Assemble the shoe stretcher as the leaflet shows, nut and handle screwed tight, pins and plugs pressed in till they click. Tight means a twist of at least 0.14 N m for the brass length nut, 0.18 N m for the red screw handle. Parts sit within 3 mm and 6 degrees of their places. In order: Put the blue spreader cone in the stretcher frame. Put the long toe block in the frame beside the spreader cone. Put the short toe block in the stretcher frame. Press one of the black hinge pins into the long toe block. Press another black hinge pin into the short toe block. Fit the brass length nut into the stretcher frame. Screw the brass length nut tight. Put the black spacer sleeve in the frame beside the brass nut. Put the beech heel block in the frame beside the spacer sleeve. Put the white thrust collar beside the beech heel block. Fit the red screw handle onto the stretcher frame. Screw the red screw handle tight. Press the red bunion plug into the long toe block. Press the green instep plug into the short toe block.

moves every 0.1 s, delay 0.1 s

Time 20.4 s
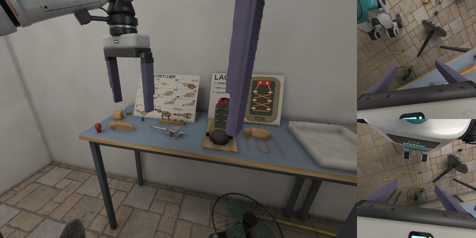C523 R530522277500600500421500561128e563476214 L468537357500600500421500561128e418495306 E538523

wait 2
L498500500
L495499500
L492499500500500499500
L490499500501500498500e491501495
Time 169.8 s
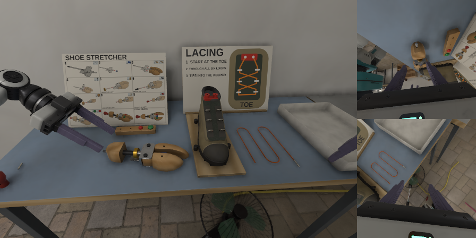C536 R595575301513594532553520418084e637527226 L446583337575566490514499599067e378547271 E504536

L457480483505513523500e501478501
L446493496506513522500e503483502
L442500512508513522500e508486508
L443503527510513522500e514486516
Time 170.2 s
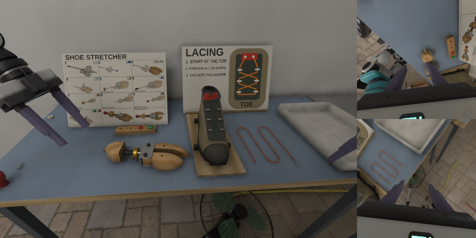C536 R595574301513594532553520418084e637527226 L426575333546587486532498595067e378536271 E504536

L445504538511513521500e518487519
L446503544512513521500e520487519
L447503546513513521500e520488519
L447502547513512521500e519491516
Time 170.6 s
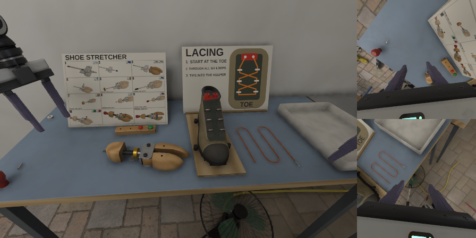C536 R595574301513594532553520418084e637527226 L402576349516599496551496586067e385531279 E504536

L447502548513512522500e518493513
L448504548514513521500
L450508548515513520500
L452515548517513519500
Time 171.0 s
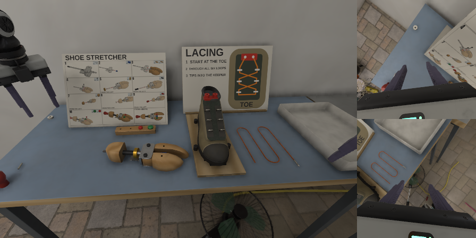C536 R595575301513594532553520418084e637527226 L380577369487598514567498574067e393528286 E504536

L455522548519513517500
L457526548520513516500
L460527547520513515500
L465525541518511514500
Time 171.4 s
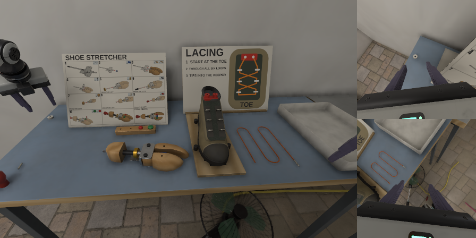C536 R595575301513594532553520418084e637527226 L361586389470585543580498560067e392534286 E504536

L472520533514509511500
L482513523510507507500
L491506510505503504500
hold
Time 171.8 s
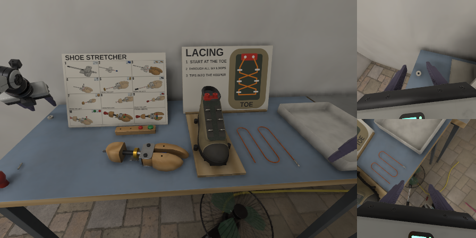C536 R595575301513594532553520418084e637527226 L350593401465572561587499550067e393543288 E504536

L500501501
hold
hold
hold
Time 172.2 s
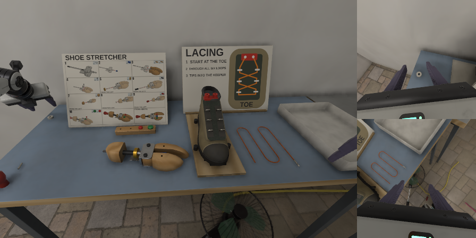C536 R595575301513594532553520418084e637527226 L350593401465571561587500550067e394544288 E504536

L502512499500500500477
L503524498
L502525498
L502519499
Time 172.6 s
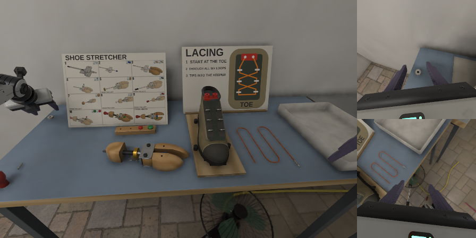C536 R595575301513594532553520418084e637527226 L351600401465571561587500550067e393546287 E504536

L501514499
L501509499
L500505499
hold
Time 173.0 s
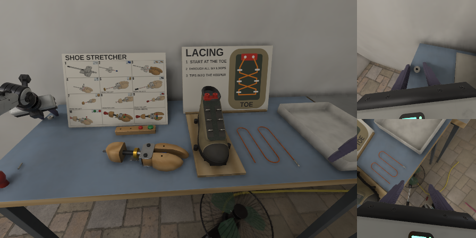C536 R595575301513594532553520418084e637527226 L351605401465571561587500550044e393549287 E504536

hold
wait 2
L501500500500500500460
L501500500500500500460
L499500500500500500460
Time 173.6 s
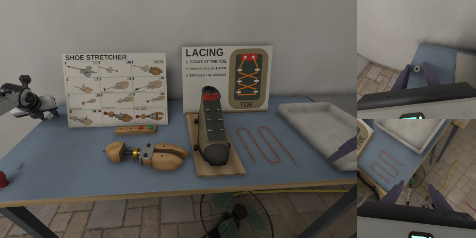C536 R595575301513594532553520418084e637527226 L351606401465571561587500550044e393549287 E504536

hold
L500500500500500500460
hold
hold
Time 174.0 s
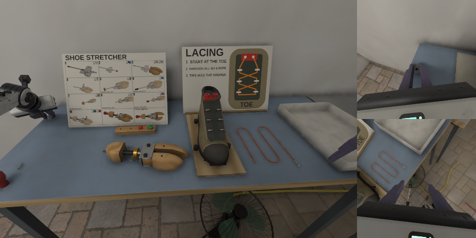C536 R595575301513594532553520418084e637527226 L351605401465571561587500550019e393549287 E504536

hold
L501495500
L502485498499499499500e497488500
L507473493496496497500
L516463486491491494500
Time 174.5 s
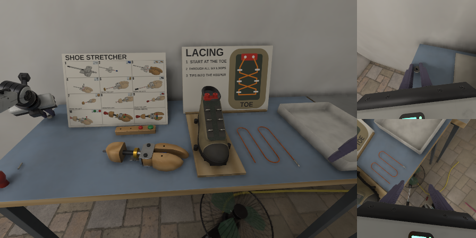C536 R595575301513594532553520418084e637527226 L352603400465571561586500550019e392547286 E504536

L524459480488486491500
L530460476486484490500
L536468471486484488500
L544481467488485486500
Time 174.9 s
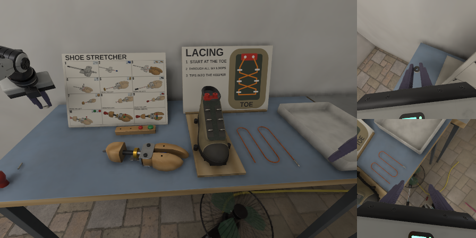C536 R595575301513594532553520418084e637527226 L361586393465583542576499565019e397535290 E504536

L549492463490485485500
L553499461490484484500e491492493
L555502461490484483500
L556502461490485483500
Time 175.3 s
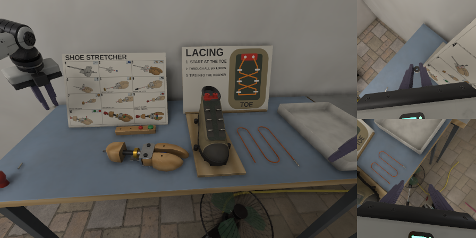C536 R595575301513594532553520418084e637527226 L382580378477595522558495581019e396530289 E504536

L556502461490485483500
L556502461489484483500
L556503461489484483500e492504494
L556505462491485483500
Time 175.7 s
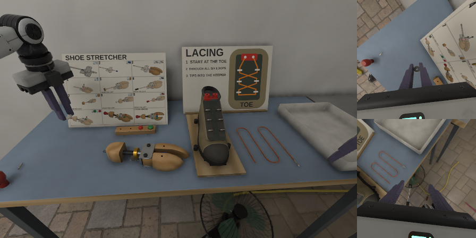C536 R595575301513594532553520418084e637527226 L406581361497600506536495593019e392531286 E504536

L553510465493485483500
L548517470494486483500
L537520478496489486500
L522519487498493491500
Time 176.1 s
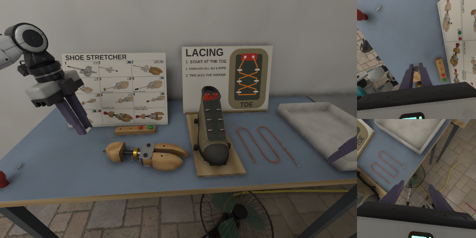C536 R595575301513594532553520418084e637527226 L428585346520598498514499599019e385536280 E504536

L510514494
L504507498
L502502500500500499500
hold
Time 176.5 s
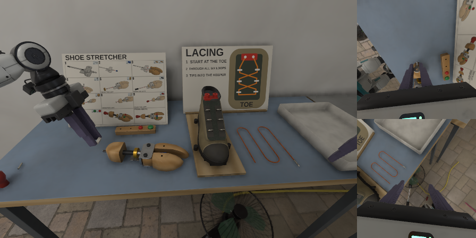C536 R595575301513594532553520418084e637527226 L434591342528596498507500600019e383540278 E504536

hold
hold
L493508501
L488517501500499500500
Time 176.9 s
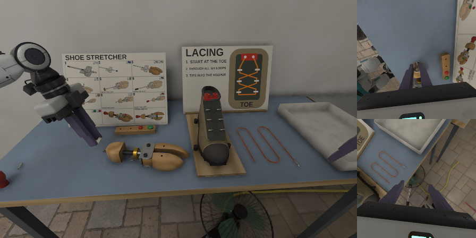C536 R595575301513594532553520418084e637527226 L434591343529596498507500600019e383540278 E504536

L492521500e495505495
L499520500e498503498
L503516500
L503511500
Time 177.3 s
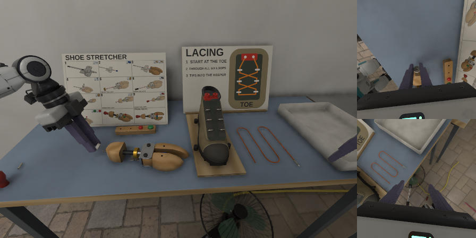C536 R595575301513594532553520418084e637527226 L431599343529596498507500600019e381542276 E504536

L504505500
L505501499
L504500499
L504500500
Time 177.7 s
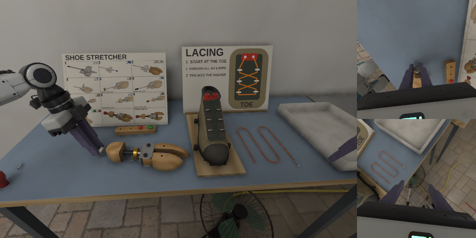C536 R595575301513594532553520418084e637527226 L433602343529596498506500600019e381543276 E504536

hold
L503501500
L502502499500500497500
L501502499500500494500
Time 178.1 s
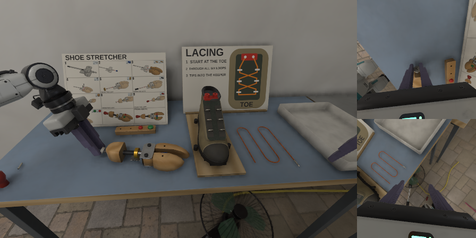C536 R595575301513594532553520418084e637527226 L434602343528596498507500600019e382543277 E504536

L500502500499500489500
L501502500499500485500
L501502500499500484500
L502501500499500484500
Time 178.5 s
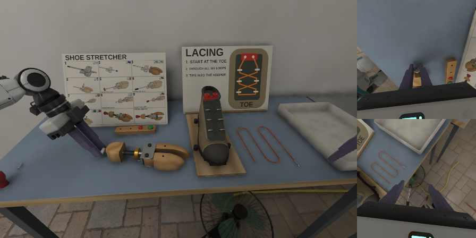C536 R595575301513594532553520418084e637527226 L435603342543590497507500600019e380546274 E504536

L503501500499500484500
L503501501499499484500
L502501501499499487500
L503500500499500490500
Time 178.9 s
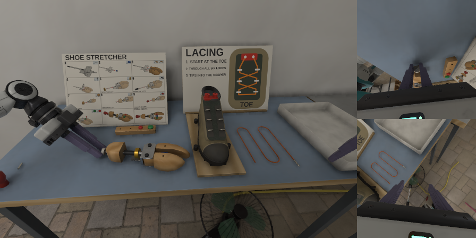C536 R595575301513594532553520418084e637527226 L436604342564577496506500600019e378551271 E504536

L506500499500500494500
L509500499
L508500499
L507500499
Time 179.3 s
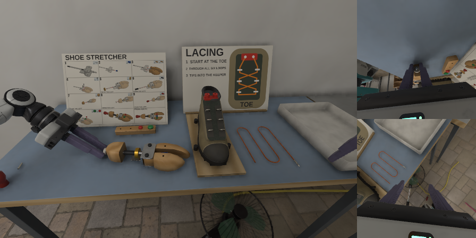C536 R595575301513594532553520418084e637527226 L438604342571570496506499600019e378553271 E504536

hold
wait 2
L500500500500500500537
hold
hold
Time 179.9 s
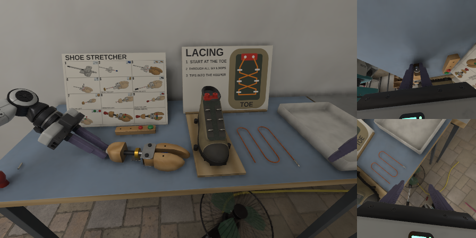C536 R595575301513594532553520418084e637527226 L440604342571570496506500600019e378553271 E504536

hold
hold
hold
L497491500e499493501
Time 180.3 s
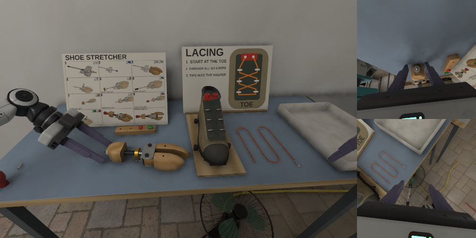C536 R595575301513594532553520418084e637527226 L440604342571570496506500600056e378553271 E504536

L491477500
L484467498501502505500
L478465494501505514500
L472468489503508523500
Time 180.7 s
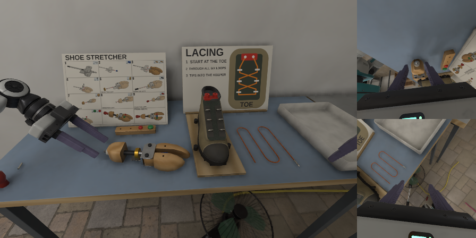C536 R595575301513594532553520418084e637527226 L436596342569572496507499600056e378549271 E504536

L465473484505510529500
L457482481507510532500
L451493479509510532500
L447500478510511531500e485489474
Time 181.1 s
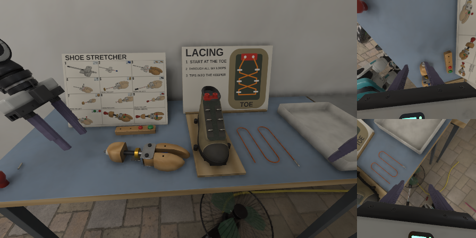C536 R595575301513594532553520418084e637527226 L421584335534594495521498598056e376539269 E504536

L446501478511511531500e484494471
L447500478511510532500
L447499478511510532500
L448501479511510531500
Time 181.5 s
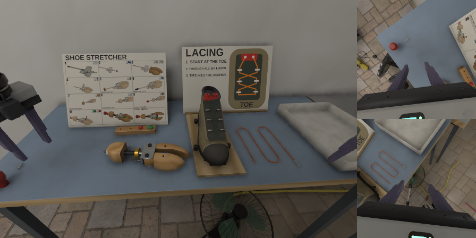C536 R595575301513594532553520418084e637527226 L398584326487599510538495592056e369537257 E504536

L451506481512510530500
L460511485512509526500
L470513489511508521500
L482510494508505514500
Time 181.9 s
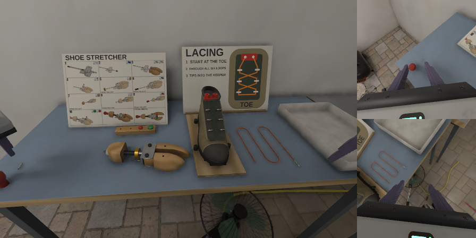C536 R595575301513594532553520418084e637527226 L377586317449580532552499585056e364541238 E504536

L493505497
L498501500501501501500
hold
hold
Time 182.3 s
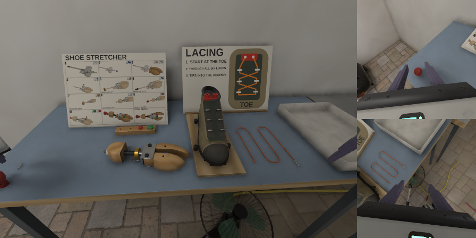C536 R595575301513594532553520418084e637527226 L372589315442570540557500582056e363541231 E504536

hold
hold
L500512500
L500524500
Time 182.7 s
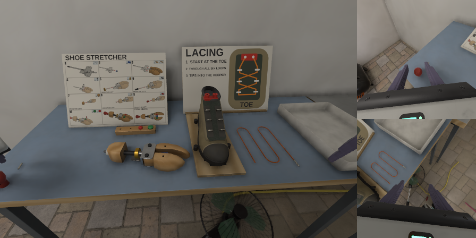C536 R595575301513594532553520418084e637527226 L372589315442571540557500582056e363541231 E504536

L500524501
L501519501
L501514500
L500509500
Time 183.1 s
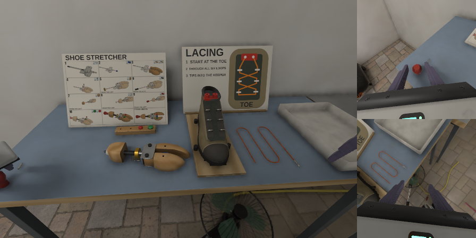C536 R595575301513594532553520418084e637527226 L372598316442571540557500582056e363542232 E504536

L500504500
hold
hold
hold
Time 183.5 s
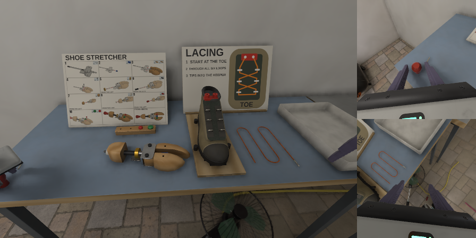C536 R595575301513594532553520418084e637527226 L372601316442571540557500582056e363542232 E504536

L500500500
hold
hold
hold
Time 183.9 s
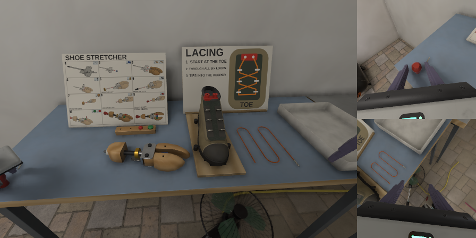C536 R595575301513594532553520418084e637527226 L372601316442571540557500582056e363542232 E504536

hold
L500500500500500500460
L500500500500500500460
L500500500500500500460
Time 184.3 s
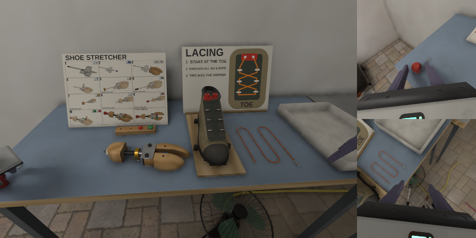C536 R595575301513594532553520418084e637527226 L372601316442571540557500582056e363542232 E504536

L500500500500500500460
L500500500500500500467
hold
L500498500
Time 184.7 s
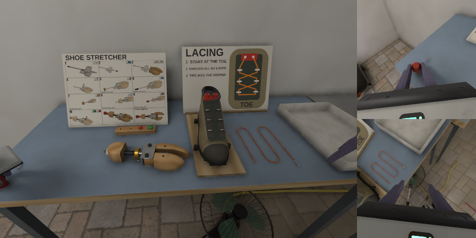C536 R595575301513594532553520418084e637527226 L372601316442571540557500582032e363542232 E504536

L501489500499499499500
L504478501498498497500
L511467503494494491500
L518459506491491485500
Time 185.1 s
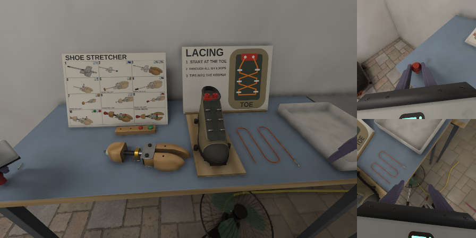C536 R595575301513594532553520418084e637527226 L373596316443572539556500583032e363542233 E504536

L528458509490489481500
Re500501500 L536463512490489480500e513486548
L546476517491489480500
L554488521492489479500
